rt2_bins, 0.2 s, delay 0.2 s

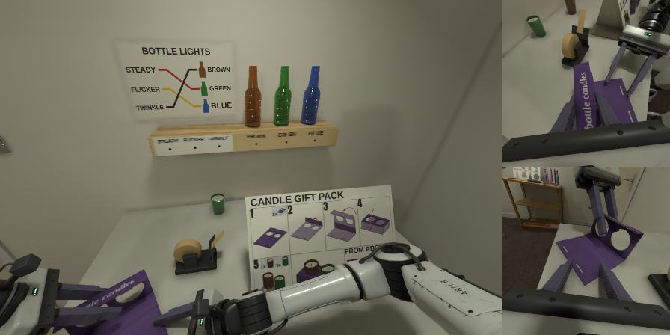R 413 103 818, 32 82 -48, 94 -35 2, 66. L 500 186 870, 17 -62 -76, -95 -31 4, 43. Base. Camera 154 -34 1361, 82 -32 -47, -36 -93 0

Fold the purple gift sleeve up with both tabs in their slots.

0 128 128 128 128 128 128 125 119 126 131 137 102 129 187 128 128 128
